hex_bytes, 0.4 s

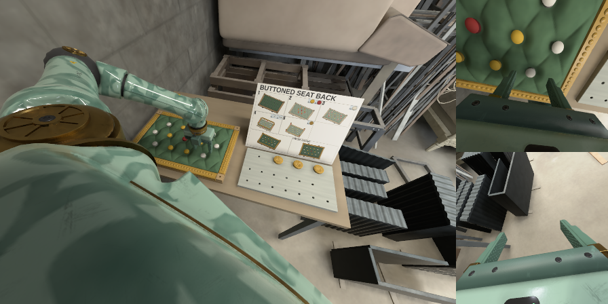R 398 822 -380, 71 68 22, 10 20 -97, 110. L -112 537 404, -1 100 0, 96 1 -28, 62. Base. Head 43 54. Camera 1477, 0 81 58, 100 0 0

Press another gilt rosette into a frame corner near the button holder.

80080080080080080000091FCC27F58008008006F0800800800800800
